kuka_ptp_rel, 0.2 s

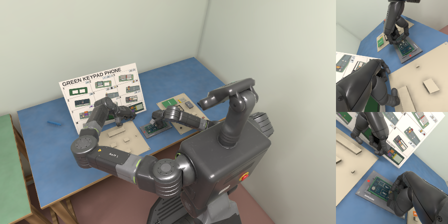R joints 35 9 -51 110 2 -100 54, 440 -2 25, 0 2 -100, 100 -2 0, 0, tips 17 36 106, 19 55 108, 6 43 67, -10 41 60, -21 40 55. L joints 78 38 -89 73 114 -58 -61, 533 145 31, 0 0 -100, -9 100 0, 29, tips 16 -16 107, 16 -78 108, 6 -44 74, -10 -40 66, -22 -39 60. Torso joints 294. Base. Camera -212 437 1015, 53 -41 -74, -54 -84 9

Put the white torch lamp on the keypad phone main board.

R: PTP_REL {A1 1.92, A2 -4.35, A3 -1.17, A4 -6.42, A5 -1.23, A6 1.82, A7 0.67}
R: SET_index({index_x 0.6, index_y -1.4, index_z -0.7})
R: SET_middle({middle_x 0.1, middle_y 1.0, middle_z 0.1})
L: GRIP(29.8)
